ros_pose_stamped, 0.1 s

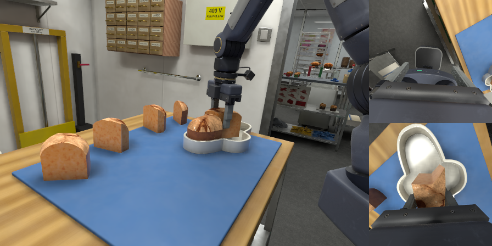R 153 -568 74, 0 0 -100, -8 100 0, 55. L 349 -9 317, 0 0 -100, 0 -100 0, 110. Base. Camera 534 0 281, -39 -86 -31, -92 39 7
right_pose: {position: {x: 0.1531, y: -0.5684, z: 0.0738}, orientation: {x: 0.041, y: -0.999, z: 0.000, w: 0.002}}
right_gripper: {position: 0.0552}
left_pose: {position: {x: 0.3492, y: -0.0092, z: 0.3168}, orientation: {x: -1.000, y: 0.000, z: 0.001, w: 0.001}}
left_gripper: {position: 0.1100}
base: {forward: 0.0000, left: 0.0000, turn_left: 0.000}

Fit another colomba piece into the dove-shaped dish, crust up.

right_pose: {position: {x: 0.1535, y: -0.5679, z: 0.0649}, orientation: {x: 0.041, y: -0.999, z: 0.000, w: 0.002}}
right_gripper: {position: 0.0712}
left_pose: {position: {x: 0.3490, y: -0.0090, z: 0.3168}, orientation: {x: -1.000, y: 0.000, z: 0.000, w: 0.000}}
base: {forward: 0.0000, left: -0.0001, turn_left: 0.001}
